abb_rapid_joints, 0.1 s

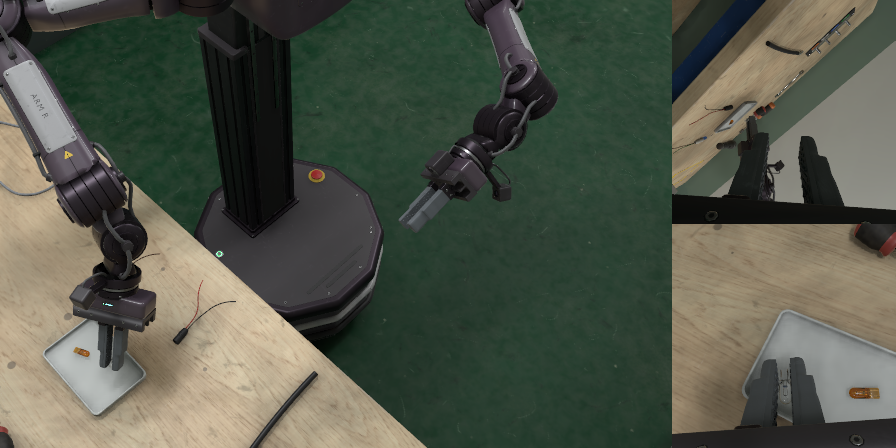R joints 88 119 -114 110 -37 -33 -49, 296 -652 55, 30 -51 -81, -88 -48 -2, 9. L joints 48 10 -51 77 -55 6 -12, 500 -198 171, -4 -94 -34, 66 -27 70, 24. Torso joints 766. Camera 854 -784 1142, -37 42 -83, 72 69 3
T_ROB_R: MoveAbsJ [87.7,118.7,-114.0,110.3,-37.3,-33.3,-48.7], vmax, fine, tool0;
T_ROB_R: g_MoveTo 9.5;
T_ROB_L: MoveAbsJ [47.7,10.3,-50.9,77.4,-55.1,5.6,-11.9], vmax, fine, tool0;
T_ROB_L: g_MoveTo 23.9;
Set_torso [766.4];

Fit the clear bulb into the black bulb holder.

T_ROB_R: MoveAbsJ [91.5,116.3,-110.4,112.0,-50.5,-30.1,-39.2], vmax, fine, tool0;
T_ROB_R: g_MoveTo 6.0;
T_ROB_L: MoveAbsJ [42.2,8.6,-50.0,82.3,-50.5,-2.1,-4.6], vmax, fine, tool0;
Set_torso [768.2];
